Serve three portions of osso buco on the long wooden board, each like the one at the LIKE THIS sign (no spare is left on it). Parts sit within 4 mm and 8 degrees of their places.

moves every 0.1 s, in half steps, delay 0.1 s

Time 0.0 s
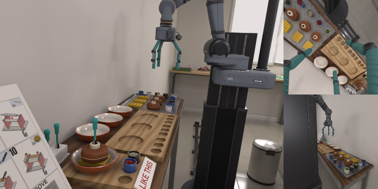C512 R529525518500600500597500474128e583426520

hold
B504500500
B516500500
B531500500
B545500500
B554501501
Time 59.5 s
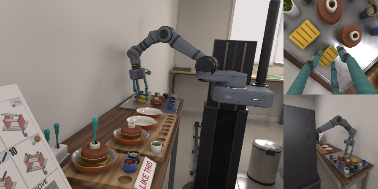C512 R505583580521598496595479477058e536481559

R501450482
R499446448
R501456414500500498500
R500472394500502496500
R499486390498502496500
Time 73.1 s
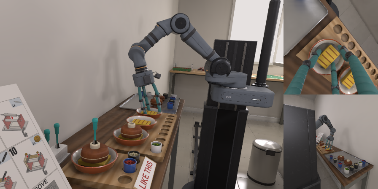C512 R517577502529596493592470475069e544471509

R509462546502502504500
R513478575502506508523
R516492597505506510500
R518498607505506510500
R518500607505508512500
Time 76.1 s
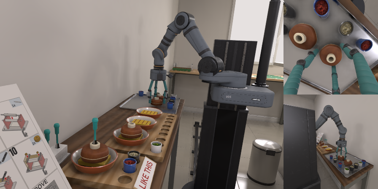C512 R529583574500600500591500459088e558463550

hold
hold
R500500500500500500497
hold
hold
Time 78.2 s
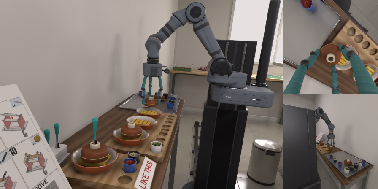C512 R516569517501600501591500458076e562458513

R476494395
R476494395
R476494397
R476494397
R476494395
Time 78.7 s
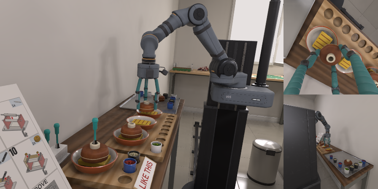C512 R509568485501600501591500458076e558464496

R478496399
R483504421
R487510447498500500500
R492508474
hold
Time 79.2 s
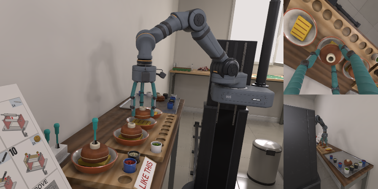C512 R505569467501600501591499458076e554470486

hold
hold
hold
hold
R500510500
R500522500
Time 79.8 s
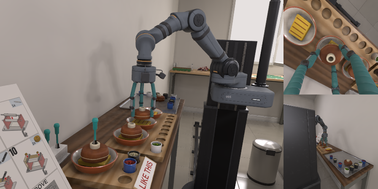C512 R504570466501600500591499458076e554470486

R500526500
R500520500
R500508500
R500500500
hold
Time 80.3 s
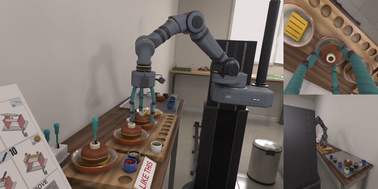C512 R504574466501600500591499458076e553472485

hold
R500500500500500500509
hold
hold
hold
R500488500
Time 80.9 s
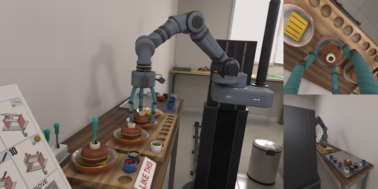C512 R504574466501600500591499458085e552472485

R500466502
R505458522500498500500
R513468555500494500500
R519482583500492500507
R522494601500490500500
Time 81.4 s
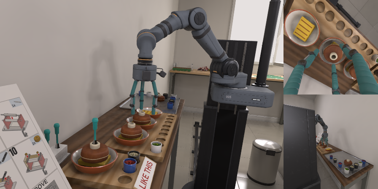C512 R506567472500600500592500460085e556467489

R526500607500488500500e521474551
R527502609500488498500
R526504607502488498500
R525504609502488500500
R525502609502488500500
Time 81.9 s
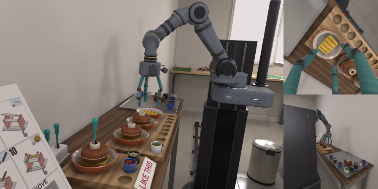C512 R512567500500600499596500471092e561459504

R527502609502488498500
R526504607502488498500
R524504607502488500500
R524502607502488500500
R527502609502488498500
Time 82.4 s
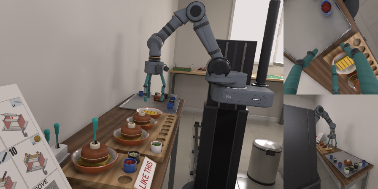C512 R519568530500600499598500482092e564456520

R527504609502488498500
R525504609500488500500
R525502609500488500500
R525502609502488500500
R525502609502488500500
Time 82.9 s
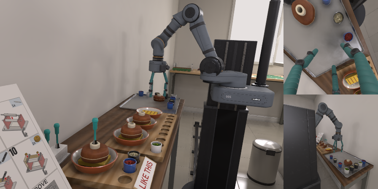C512 R527568563500600499600500495092e564456541

R525502609502488500500
R525504609502488500500
R524504607502488500500
R522506593500490500500
R516512571500494500500
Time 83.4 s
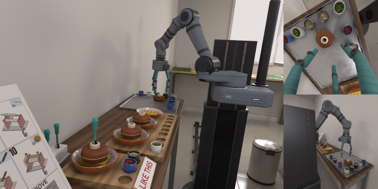C512 R533569590500600500600500506092e564458557

R511514543502496500500
hold
R500500502
hold
hold
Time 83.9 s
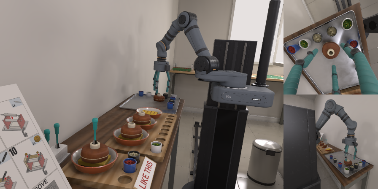C512 R536571600500600500600500509092e564460565

R500526500500500500496
R500550498
R498556498
R500546500
R502526500
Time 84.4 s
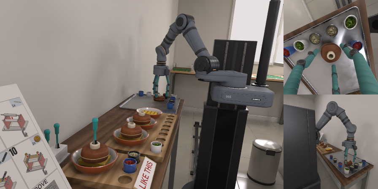C512 R535580600500600500600500510088e561463568

R500508498
hold
R500498500500500500487
hold
hold
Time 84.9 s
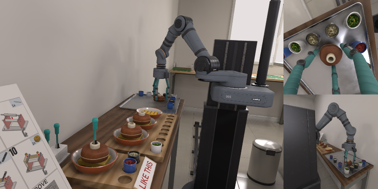C512 R535583600500600500600500509088e560465569

hold
hold
R500500500500500500497
hold
hold
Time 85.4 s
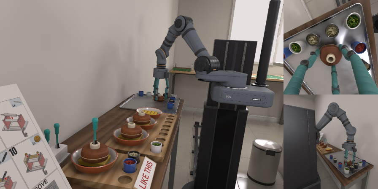C512 R536583600500600500600500509076e560465569

R498482492
R495466480
R489464449
R483472417
R478480399
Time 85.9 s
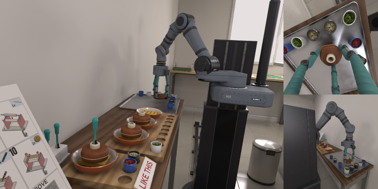C512 R534578595500600500600500509076e562461563

R476486395
R478488397
R478488397
R478490397
R478490397
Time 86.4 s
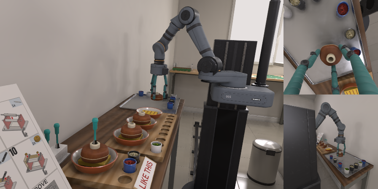C512 R528574567500600500600500509076e562457543

R478488397
R478488397
R478488397
R478488397
R476488397
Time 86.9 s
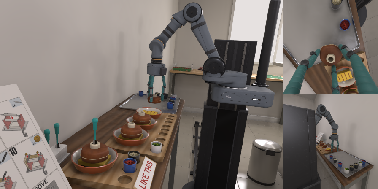C512 R522571538500600500600500509076e563456525

R478488395
R478488397
R478490403
R481500421
R487508445
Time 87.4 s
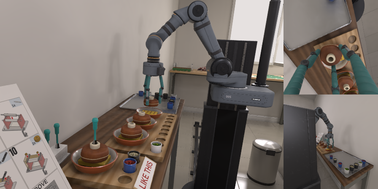C512 R516568510501600501600499509076e562457510

R494506474498500500500
R498500494
hold
hold
hold
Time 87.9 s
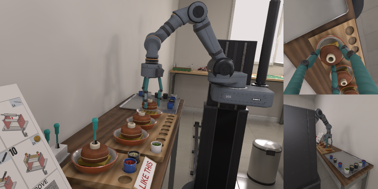C512 R514569503501600500600499509076e561459506

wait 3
R500500502
hold
hold
R500498500
R502504500
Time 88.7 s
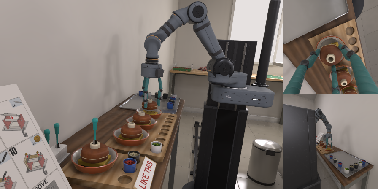C512 R514569503501600500600499509076e561459506

R502518500
R502526500
R502522498
R500512500
R500504500
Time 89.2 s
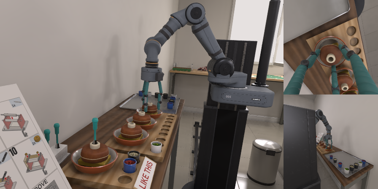C512 R514574503501600500600499509076e559460506

hold
hold
hold
R500500500500500500509
hold
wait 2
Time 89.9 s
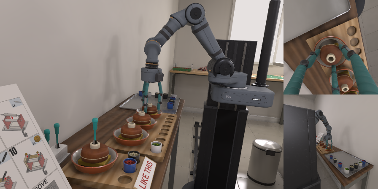C512 R514574503500600500600500509080e558461506

R500496500
R502472502
R504444504
R513426517500506500500
R524424537500514500469e555472513
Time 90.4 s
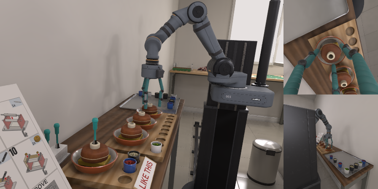C512 R515568503500600500600500509085e562458506

R538446558500524500500e555476519
R550476571502534498500
R553502579502538498500
R551516581500538498500
R553524579500538498500
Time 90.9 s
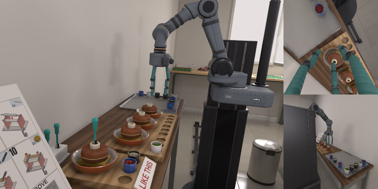C512 R525557519500600500599500485066e575452512

R553528577502538498500
R553530577502536498500
R553530575502536498500
R551528577502538500500
R548528573502536500500
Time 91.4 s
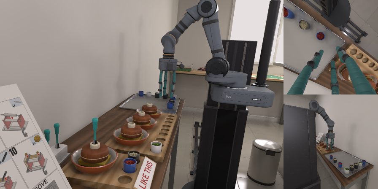C512 R539564540500600499587500452054e579450521

R540530560502530498500
R529530542502520498500
R515518521502510498500
R506506506
R500500500502500500500
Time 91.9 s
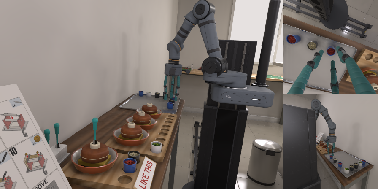C512 R549571554500600500574500432054e577451530

hold
R500502500500500500495
R498522498
R498542498e475520516
R498546498e475526514
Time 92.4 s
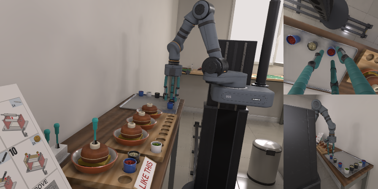C512 R549573554500600500574500432049e575452531

R500536500
R500520500
hold
hold
R500500500500500500486
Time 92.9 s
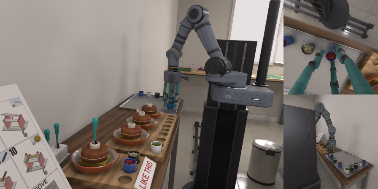C512 R548581554500600500574500432049e571456534

R500500500
hold
hold
hold
R500500500500500500497
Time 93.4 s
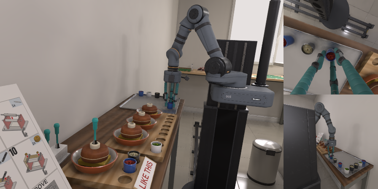C512 R548581554501600500573500432036e571457534

hold
hold
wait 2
R500474496
R497448486
R491440458
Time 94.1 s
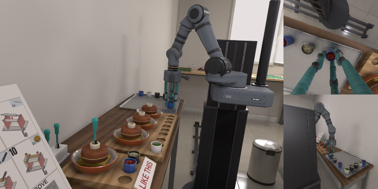C512 R548579554501600500573500432036e572455532

R486446427
R480464405
R478484397
R478496395
R478500395
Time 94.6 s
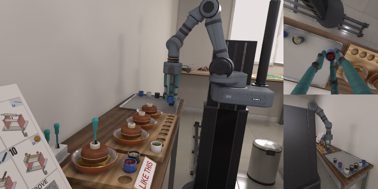C512 R544568534501600501573500432036e581451516

R478502395
R476502395
R476502393
R478502393
R478502393
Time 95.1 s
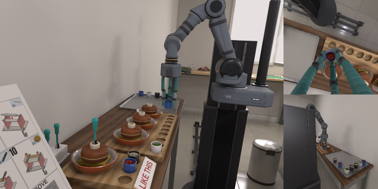C512 R538568505501600501573500432036e580453502

R476502393
R476502393
R476502395
R476500395
R476500395
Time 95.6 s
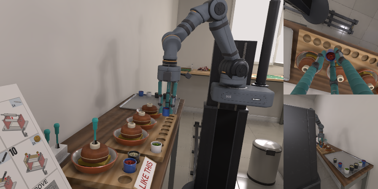C512 R531569473501600501573500432036e575459485

R476502395
R476502393
R474502393
R474502395
R474504395
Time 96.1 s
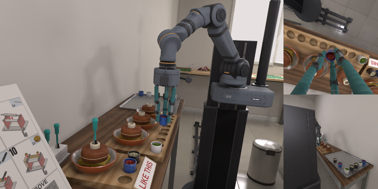C512 R526569447501600501573500432036e570467473

R476508399
R481518423
R485524453
R491518479
hold
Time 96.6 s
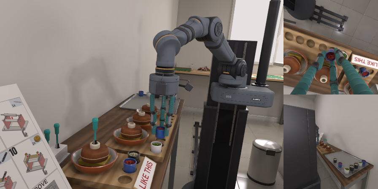C512 R521572424501600501573500432036e564481460

hold
R498498502498500500500
hold
R498504500
R498518500
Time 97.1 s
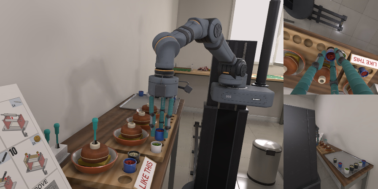C512 R520573423501600500573500432036e563481460

R498534498
R498536500
R500526500
R500512500498500500500
hold
